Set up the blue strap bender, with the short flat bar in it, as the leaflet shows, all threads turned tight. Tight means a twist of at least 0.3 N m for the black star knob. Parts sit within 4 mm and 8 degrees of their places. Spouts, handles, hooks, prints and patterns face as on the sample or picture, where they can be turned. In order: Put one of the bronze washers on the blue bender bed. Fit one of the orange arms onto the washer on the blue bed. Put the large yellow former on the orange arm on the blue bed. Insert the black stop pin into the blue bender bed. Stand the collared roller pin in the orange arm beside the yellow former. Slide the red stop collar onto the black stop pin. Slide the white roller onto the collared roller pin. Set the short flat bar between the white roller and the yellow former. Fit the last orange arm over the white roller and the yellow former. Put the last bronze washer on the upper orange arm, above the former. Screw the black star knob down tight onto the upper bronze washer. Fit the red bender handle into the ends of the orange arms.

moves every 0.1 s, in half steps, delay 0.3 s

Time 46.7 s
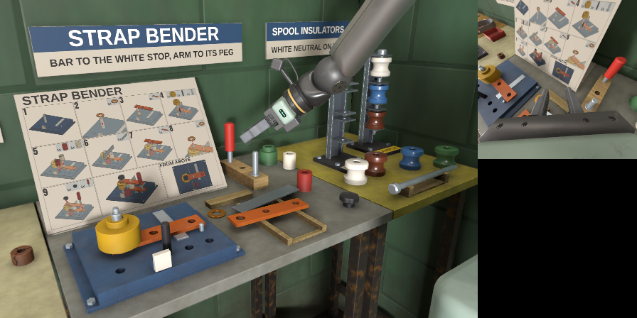C519 R503565462423560522528500596033e589463401

R519524546502508499500
R509520518
R502512503
R501506502
R500502500
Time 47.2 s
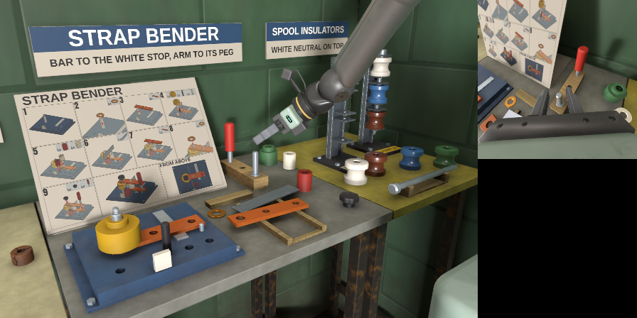C519 R510573481427561531538500592033e587470412

hold
hold
R488510504
R476524508
R476540508498500501500
R485548507
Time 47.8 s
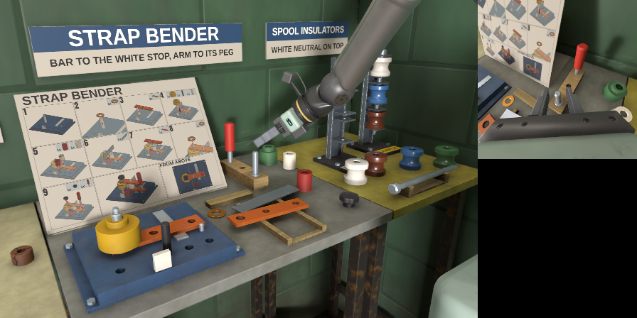C519 R511574481427561531539500592033e587471413

R492542503
R496528501
R500512500
hold
R500500500
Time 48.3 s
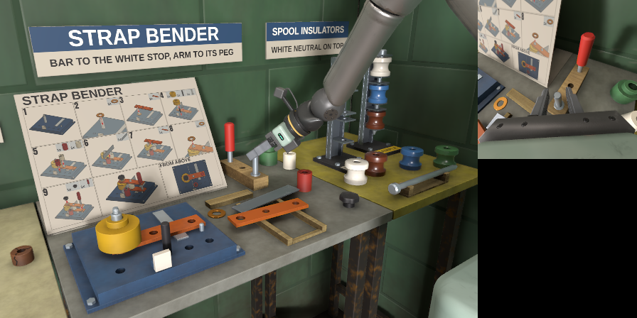C519 R506584483426561531539500592033e581477419

hold
R500500500500500500477
hold
hold
hold
R500498500
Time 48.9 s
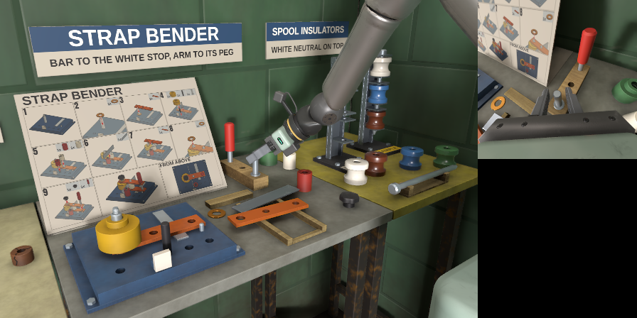C519 R506585483426560531539500592018e580478419

R500484500
R498470497
R487464480500498500500
R472470458500494500500
R455478436500488500500
R446486421500484500500
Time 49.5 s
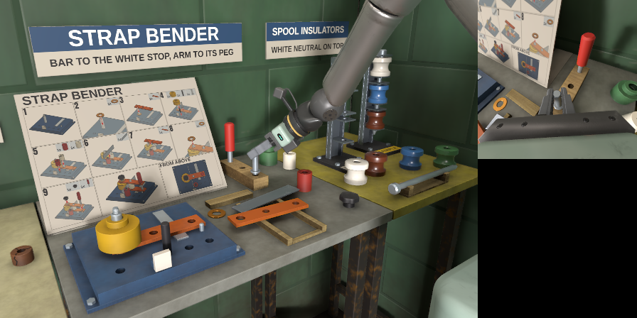C519 R506582483426560531539500592014e581476418

R439494413500482500500
R439496413500482500500
R441498414500482500500
R441500412500482500500
R440500410500482500500
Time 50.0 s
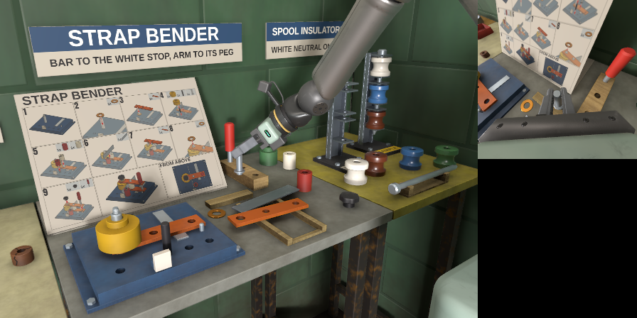C519 R494577465423560522528500596014e579472410

R442500413500482500500
R442500413500482500500e480506488
R439500413500482500500
R439498413498482501500
R441498412498482501500
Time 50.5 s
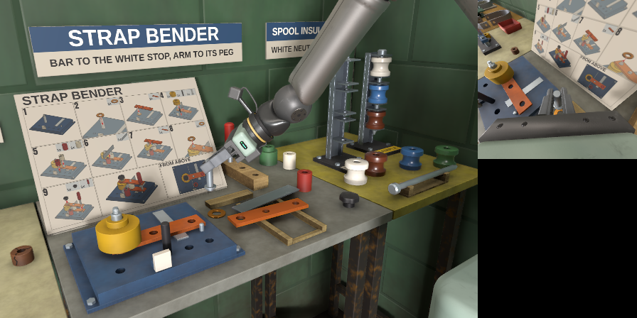C519 R478577441421561509511500599014e573472404

R444498415501482502500
R447498419501484502500
R457506435500488500500
R471514457500492500500
R486514478
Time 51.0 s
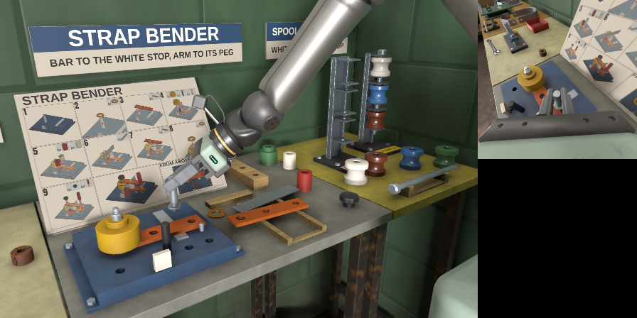C519 R461577417420560495494500600014e566474400

R495510494500498500500
R500506500
R500504500
hold
hold
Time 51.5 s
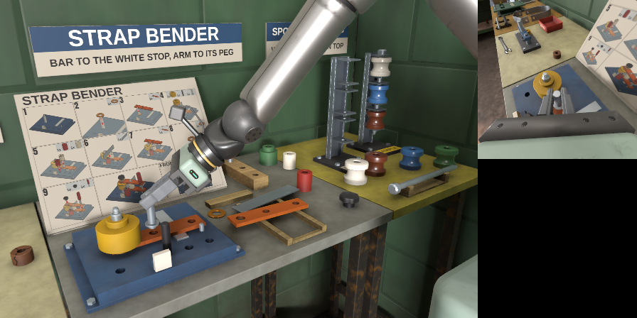C519 R454579406421560490487500599014e561477398

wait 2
R501504502
R501508502
R501514502
R501518502
hold
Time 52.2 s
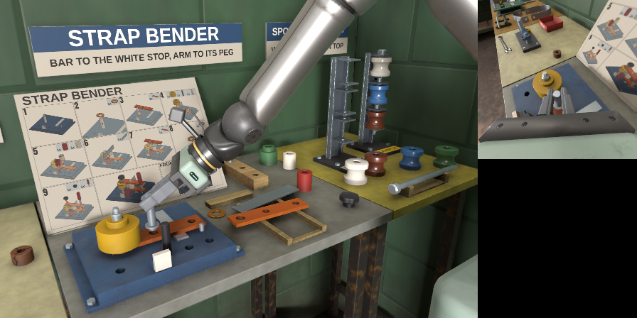C519 R455580406421560490487500599014e560478398

hold
R502500499
hold
R500500500500500500537
hold
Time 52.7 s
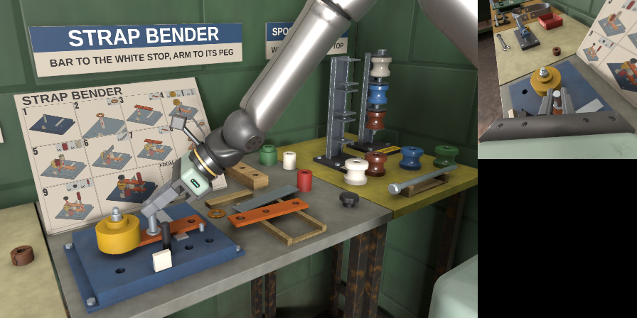C519 R455583407421560490487500599014e558479398

hold
hold
hold
R500494500
R503484500500502500500
R520472510500504500500
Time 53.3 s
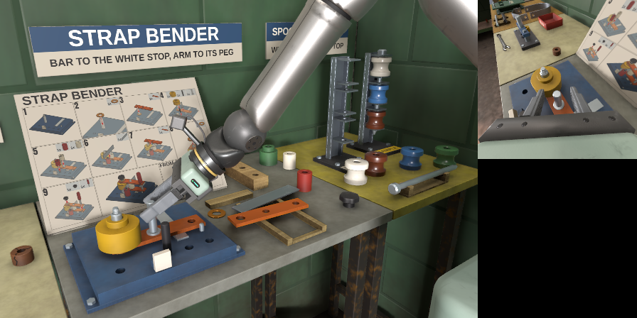C519 R455583407421560490487500599051e558479398

R540464522500508500500
R563466542499514498500
R577478556499518498500
R583490564500518500500
R585498566502520499500
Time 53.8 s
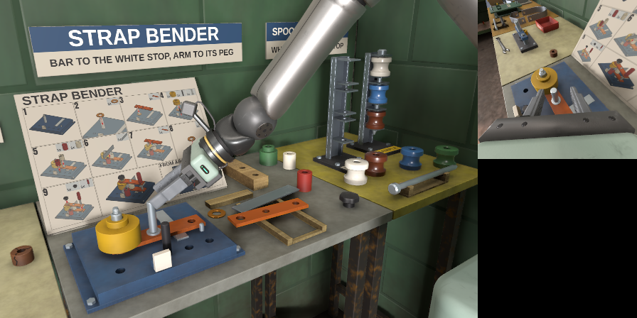C519 R461577410420560494492500600051e563475396

R586504565500520497500
R586506568499520498500e537484509
R584508569500520500500
R583510567500520497500
R585510566500520497500
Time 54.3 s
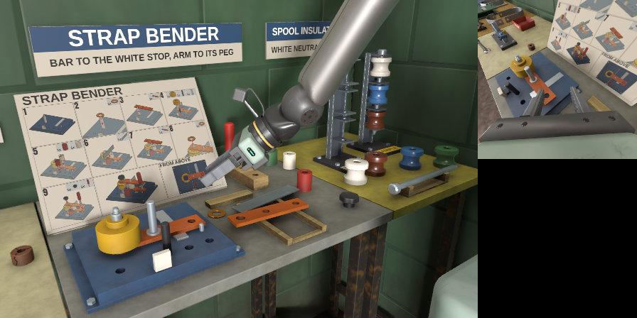C519 R484575428421561508511500599051e575467395

R587510569499520498500
R586510568500520500500
R583510567500520500500
R583508567500520497500
R586510568500522497500
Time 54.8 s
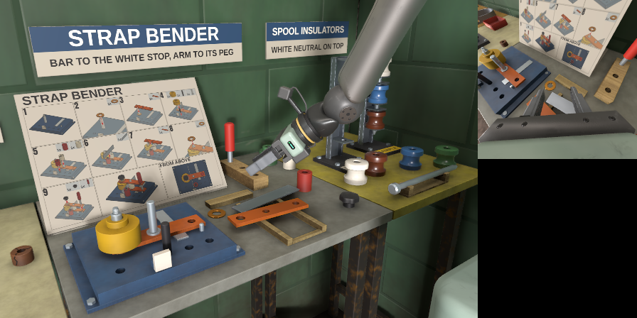C519 R507578447425562523529500596051e583464398

R586508568499520498500
R585508566499520498500
R574512559500518500500
R557516544500512500500
R534518527
